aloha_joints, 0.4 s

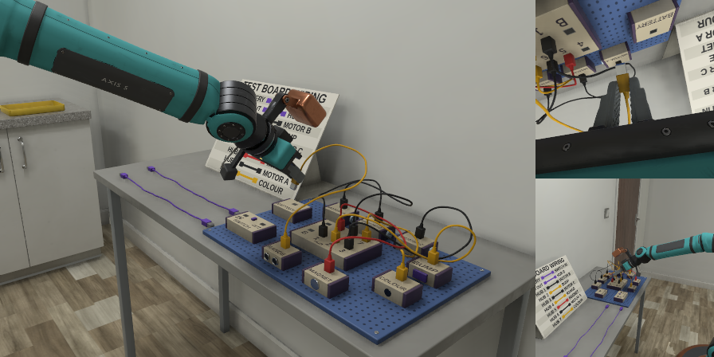R joints 46 -1 115 42 26 -46, 597 -467 904, 69 -29 -67, 49 87 12, 14. Camera -285 -760 1199, 88 35 -31, 37 -93 0
[0.811, -0.020, 2.007, 0.735, 0.462, -0.795, 0.13]

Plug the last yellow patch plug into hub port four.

[0.845, 0.082, 2.053, 1.438, 0.274, -1.618, 0.00]
